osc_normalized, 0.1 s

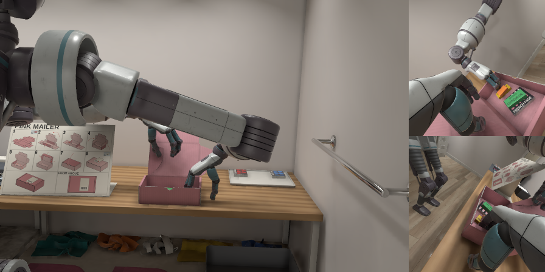R 559 -524 827, -1 -8 -100, 6 99 -8, 49, tips 22 24 153, 29 94 155, 6 92 155. L 678 -362 964, 8 -19 -98, 36 92 -15, 44, tips 22 -27 153, 30 -92 154, 6 -92 154. Base. Camera -952 -530 1329, 98 1 -17, 1 -100 3

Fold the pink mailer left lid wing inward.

[0.000, 0.000, 0.000, 0.000, 0.000, 0.000, 0.08, 0.000, 0.000, 0.000, 0.000, 0.000, 0.000, 0.000, 0.000, 0.000, -0.046, 0.001, 0.037, -0.003, 0.050, 0.042, 0.16, 0.000, 0.000, 0.000, 0.000, 0.000, 0.000, 0.000, 0.000, 0.000, 0.000, 0.000, 0.000]
